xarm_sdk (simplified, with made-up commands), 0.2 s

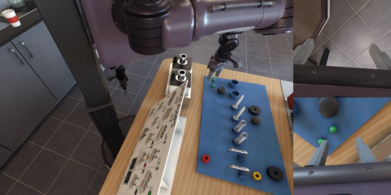R 495 -84 874, -1 0 -100, -98 -21 1, 54. L 61 330 543, 0 0 -100, 0 100 0, 110. Base. Camera -48 -532 1478, 20 59 -78, 93 -36 -3
right.set_servo_cartesian([495.0, -83.6, 874.0, 179.4, 0.0, -77.7])
right.set_gripper_position(416)
left.set_servo_cartesian([60.6, 330.3, 543.5, -180.0, -0.2, -180.0])
left.set_gripper_position(850)
base.move(0.0, 0.0, 0.0)

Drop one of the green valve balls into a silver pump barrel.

right.set_servo_cartesian([515.2, -85.2, 847.7, 179.9, -0.1, -82.5])
left.set_servo_cartesian([60.2, 330.2, 543.6, -180.0, -0.1, -180.0])
base.move(0.0, 0.1, 0.0)
